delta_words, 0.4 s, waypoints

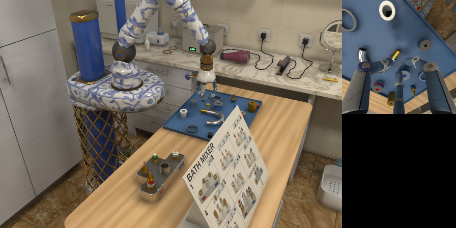R 154 718 1347, -1 100 0, 33 1 94, 32, tips 0 -24 146, 21 12 147, -21 12 147. Base. Camera 810, -1 52 86, 100 2 0

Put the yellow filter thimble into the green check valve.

R right 25 down 40 away 61 ccw 4 close 1t500500500i500500500m500500500 B500500500
